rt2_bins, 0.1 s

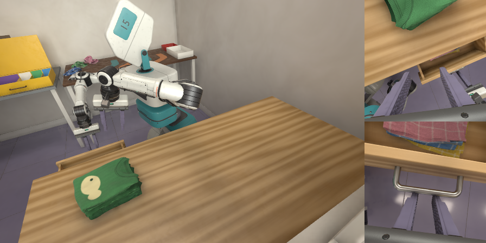R 483 -29 709, 11 28 -95, 97 -24 4, 29. L 383 208 971, 12 -21 -97, 89 -41 20, 61. Base. Camera 535 916 1450, -49 -64 -59, -76 64 -6

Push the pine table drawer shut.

0 130 137 128 128 128 128 198 128 128 128 128 128 128 133 128 128 128
